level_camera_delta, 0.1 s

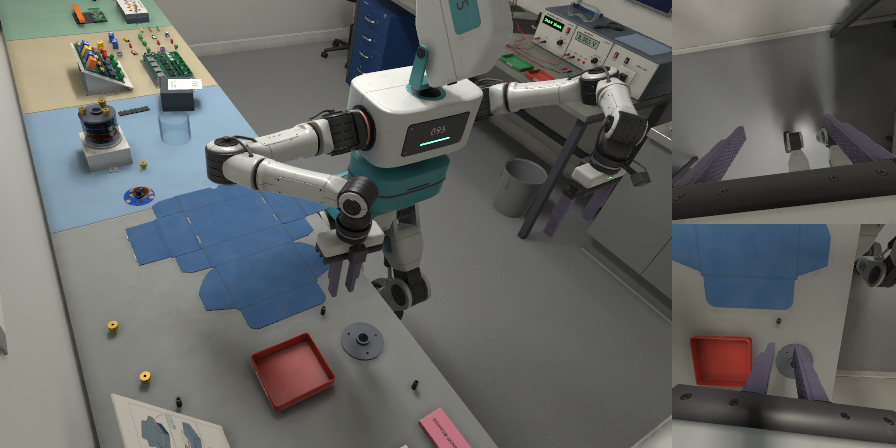R 106 818 681, 0 100 0, 91 0 41, 30. L 641 714 844, 0 100 0, -86 0 -51, 128. Base. Camera 948, 8 68 73, 99 -11 0

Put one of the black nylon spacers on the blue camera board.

R500500500500500500500 L500500500500500500500 B544500500
